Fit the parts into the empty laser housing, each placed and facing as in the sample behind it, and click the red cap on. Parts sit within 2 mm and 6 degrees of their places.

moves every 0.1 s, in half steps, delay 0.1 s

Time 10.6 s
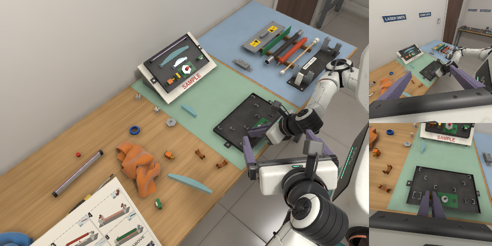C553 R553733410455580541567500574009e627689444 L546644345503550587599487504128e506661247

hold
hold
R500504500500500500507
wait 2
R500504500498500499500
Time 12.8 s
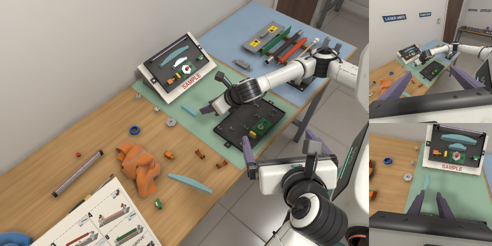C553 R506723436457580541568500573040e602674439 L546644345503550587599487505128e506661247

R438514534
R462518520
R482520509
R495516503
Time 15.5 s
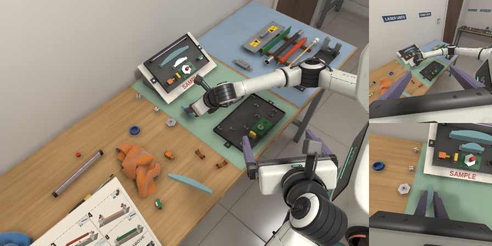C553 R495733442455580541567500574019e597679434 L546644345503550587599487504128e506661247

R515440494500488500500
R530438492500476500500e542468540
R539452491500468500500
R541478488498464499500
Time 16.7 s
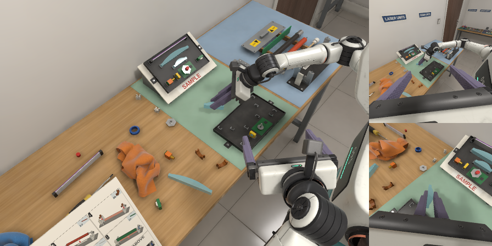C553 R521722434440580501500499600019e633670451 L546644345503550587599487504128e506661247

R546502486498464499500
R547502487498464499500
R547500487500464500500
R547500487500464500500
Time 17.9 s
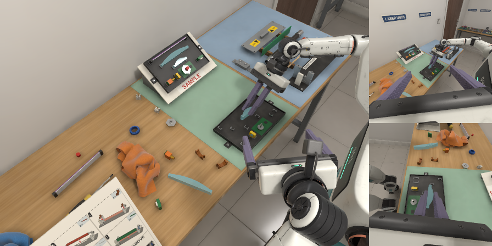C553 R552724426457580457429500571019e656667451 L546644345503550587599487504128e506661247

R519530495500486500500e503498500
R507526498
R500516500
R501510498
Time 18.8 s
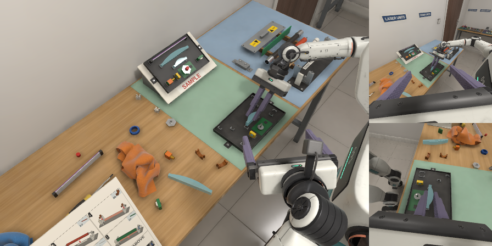C553 R554729425459580456426500568019e656667451 L546644345503550587599487504128e506661247

R502506501507498495500
R502514501511498491500
R500514500508500494500
R500508500505500497500
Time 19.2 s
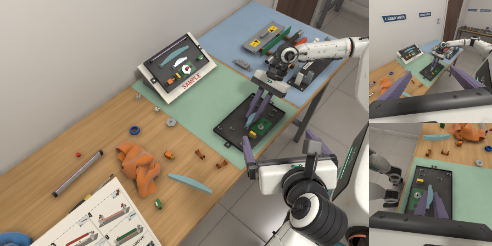C553 R554732425463584460426500567019e654667451 L546644345503550587599487504128e506661247

R500506500
R497504497500500500500
R498506499495500503500
R500506500492500506500
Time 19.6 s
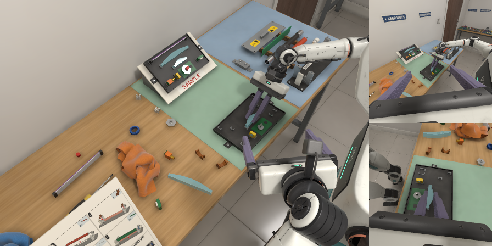C553 R554733425463583459426500567019e654668451 L546644345503550587599487504128e506661247

R502508501494502508500
R502508501495502506500
R500506503
hold
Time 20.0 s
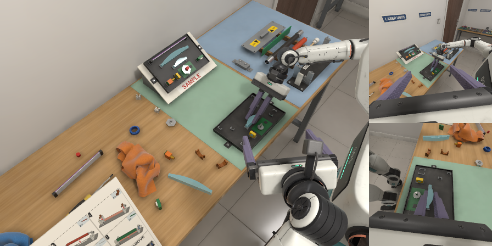C553 R554734425459580456426499568019e656668451 L546644345503550587599487504128e506661247

hold
R500504500500500500510
R500504500500500500507
hold
hold
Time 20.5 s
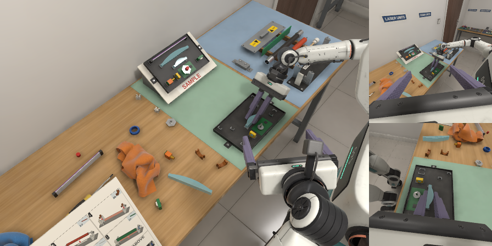C553 R554735425459580456426500568029e656669451 L546644345503550587599487504128e506661247

R500494500
R500474500
R497450497500502500500
R483436480500510500500
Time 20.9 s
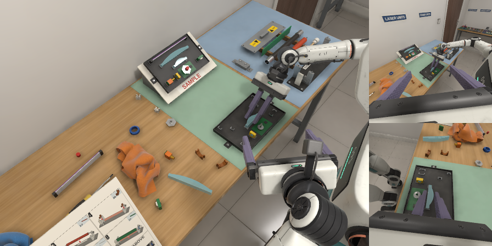C553 R554731426459580456427499568026e656667451 L546644345503550587599487504128e506661247

R464432462501520498515
R450448448501528498500
R442470441500532500500
R439486439500534500500
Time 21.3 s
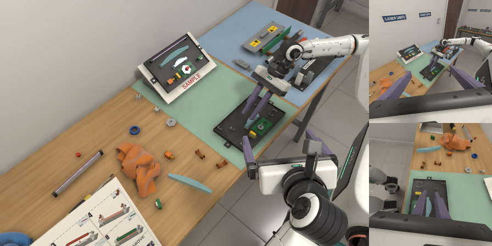C553 R546719417453581464439499579026e650666452 L546644345503550587599487504128e506661247

R440494437500536500500
R440500437498536499500
R441500440498536499500
R441500440500536500500e405512486
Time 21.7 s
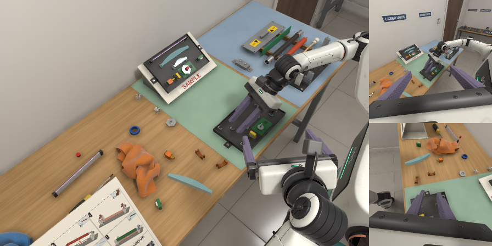C553 R532717403446581477461500592041e633669452 L546644345503550587599487504128e506661247

R442500439500536500500e397510477
R443500440500536500500
R443500440498536499500
R443500440500536497500
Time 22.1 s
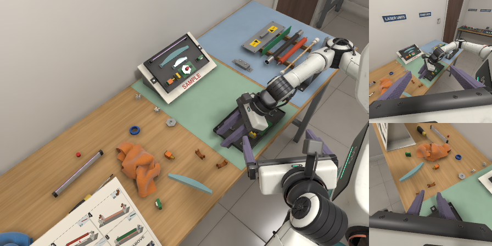C553 R518718388442581494490500600041e610672444 L546644345503550587599487505128e506661247

R443500440501536498500
R443500440500536500500
R445502438500534500500
R445510438500534500500
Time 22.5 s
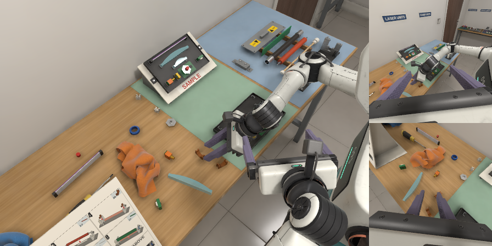C553 R506718375444582510517499599041e588674428 L546644345503550587599487505128e506661247

R446518440500534500500
R457530449500528500500
R470540462499520502500
R483538480499510502500
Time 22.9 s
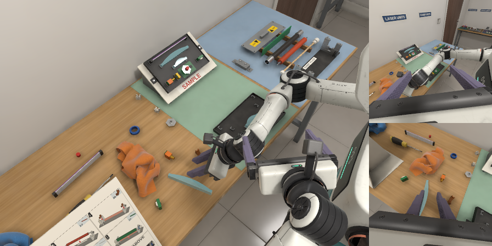C553 R497723364448583521536499593041e576676409 L546644345503550587599487505128e506661247

R494530492
R498516499500500500500
R500508500
hold
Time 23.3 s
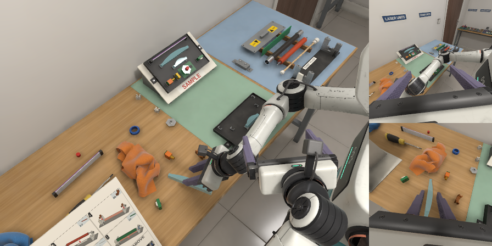C553 R495728363448582523539499592041e575678407 L546644345503550587599487504128e506661247

hold
hold
hold
R502514501
R502528501
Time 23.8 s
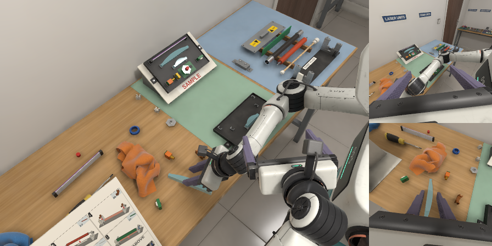C553 R495728363448582522539499592041e575678407 L546644345503550587599487504128e506661247

R502536501
R500536500
R500526500
R500512500
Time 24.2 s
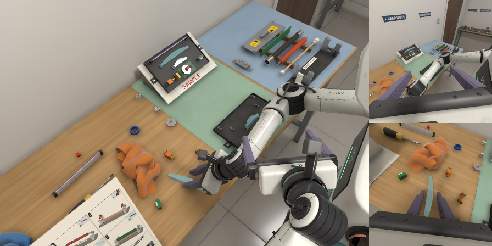C553 R495736363448583522539499592041e577682407 L546644345503550587599487504128e506661247

R500504500
hold
R500500500497500500473
hold
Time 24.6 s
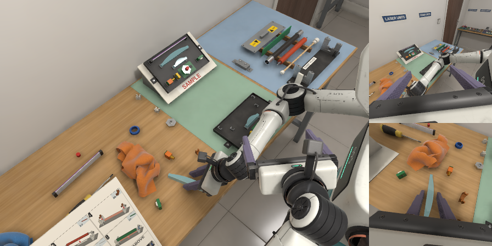C553 R495737363448583522539500592041e577682407 L546644345503550587599487504128e506661247

R500500500500500500500
hold
hold
hold
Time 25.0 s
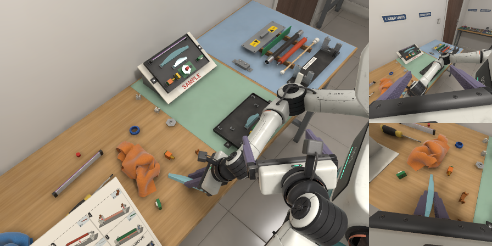C553 R495737363448583522539500592020e577682407 L546644345503550587599487504128e506661247

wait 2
R500478500
R500454500
R502428501
R505410507500498500500
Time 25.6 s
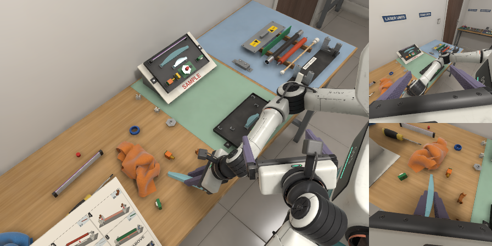C553 R496728363448583522539500592020e576678408 L546644345503550587599487504128e506661247

R519416527500486500500
R536434548500474500500
R544458563500468500500
R547478565500466497500
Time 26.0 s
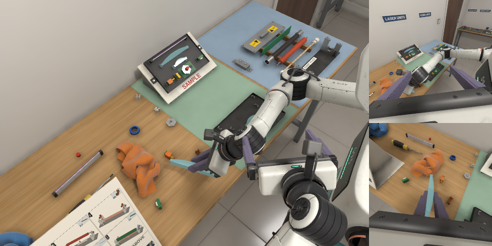C553 R501714370445582515526500596020e583672423 L546644345503550587599487504128e506661247

R549492567500466497500
R550500568500466500500
R550502568500466500500e598492574
R550502568501466498500
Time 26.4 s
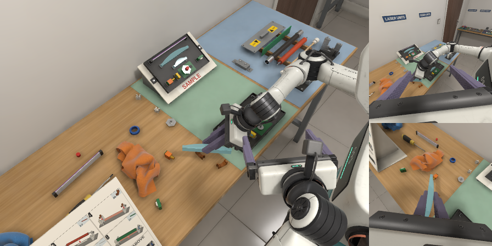C553 R512712385443582500500500600020e603671440 L546644345503550587599487504128e506661247

R550500568501464498500
R550500568500464500500
R551500566500466500500
R551500566500466500500
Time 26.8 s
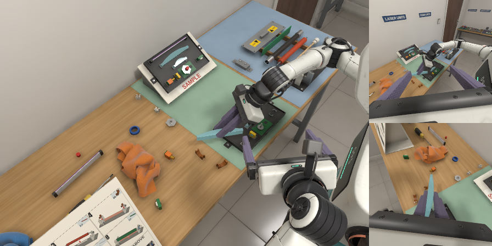C553 R523712400445582485474500597020e624669450 L546644345503550587599487504128e506661247

R552500569500464500500
R553504568501464498500
R553510568501464498500
R553518568501464498500
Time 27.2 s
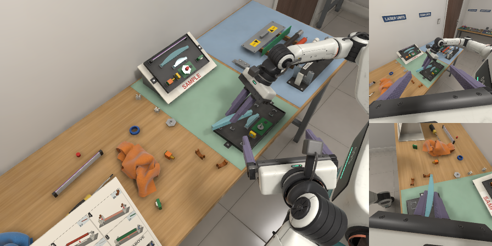C553 R534712414451583472450500587020e641667452 L546644345503550587599487504128e506661247

R551530566500466500500
R550544562500468500500
R538554548500474500500
R526558532503482500500
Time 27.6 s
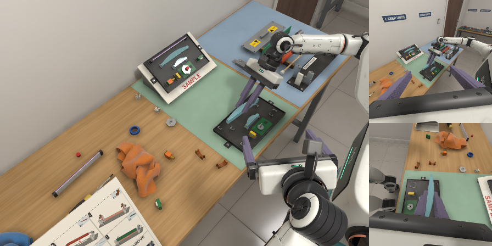C553 R545720428460582460430501572020e648669452 L546644345503550587599487504128e506661247

R513546516503492500500
R503530505
R500516500
R500508500
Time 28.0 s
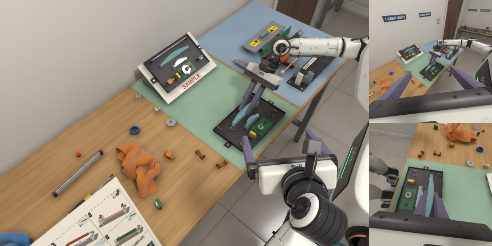C553 R547729431462583459427500568020e648671451 L546644345503550587599487504128e506661247

R500504500
hold
hold
R498500499500498500500
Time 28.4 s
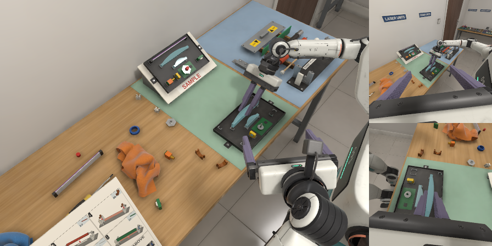C553 R547730432462583459427500568020e648671451 L546644345503550587599487504128e506661247

hold
R500498500
hold
hold
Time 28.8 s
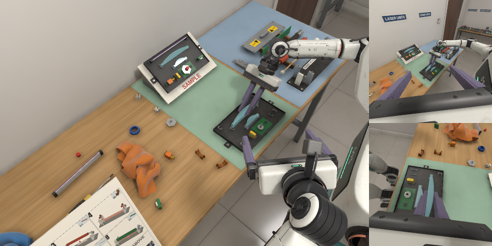C553 R547730431462583458426500567020e648671451 L546644345503550587599487504128e506661247

R502506501503500497500
R502510501505502497500
R500510500
R501510498501500498500
